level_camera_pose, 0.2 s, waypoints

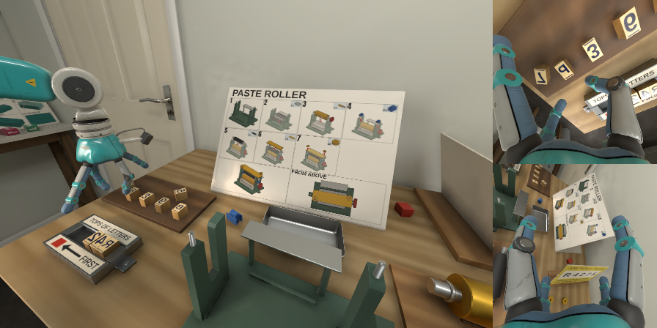R 357 -15 141, -53 47 70, 81 5 59, 126, tips 0 -73 123, 72 0 123, 0 72 123, -72 0 123. L -305 234 359, 0 100 -1, 96 0 -27, 44, tips 0 29 123, 96 0 109, 0 -29 123, -96 0 109. Camera 295, 0 44 90, 100 0 0
R589496285447547570581505559126t500500500i500500500m500500500r500500500 L424559340500600499596500473044t500500500i500500500m500500500r500500500

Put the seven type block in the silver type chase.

L422559346499600499600501509044r501500500
